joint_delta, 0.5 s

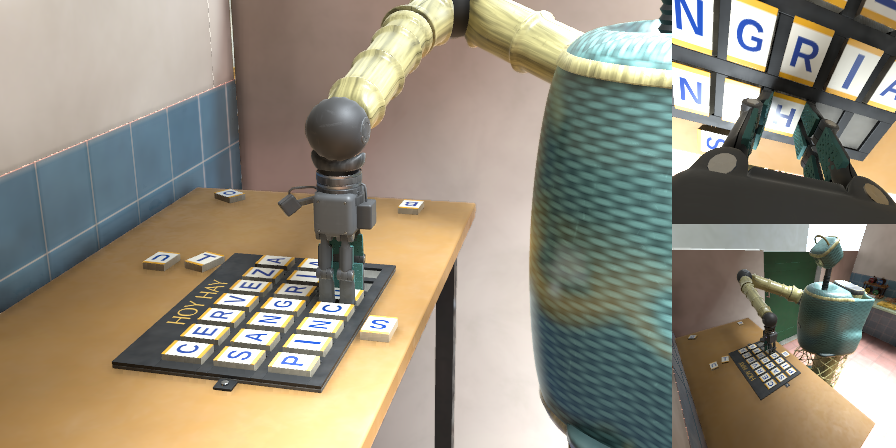R joints 109 14 78 126 101 74 84, 449 135 25, 1 -1 -100, 41 -91 1, 39. Torso joints 545. Base. Camera -321 1038 508, 62 -72 -31, -76 -65 -3

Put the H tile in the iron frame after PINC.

R505506514498513511493515 B500500500
